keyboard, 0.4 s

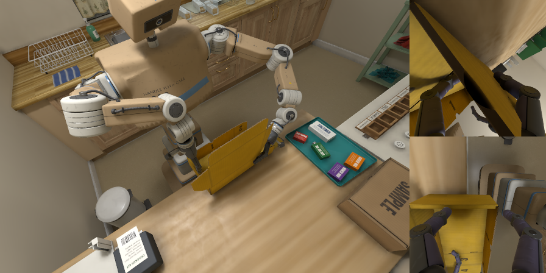R -129 651 371, -3 100 6, -55 -7 83, 92, tips 0 -55 146, 0 53 147. L 128 725 408, -66 49 -57, 25 -57 -78, 54, tips 0 37 145, 0 -34 146. Base. Camera 1609, -9 80 60, 99 12 0

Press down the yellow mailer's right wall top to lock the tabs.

R> d63 r2 w6 i2 l8 x1 thumb 0 1 0 L> z37
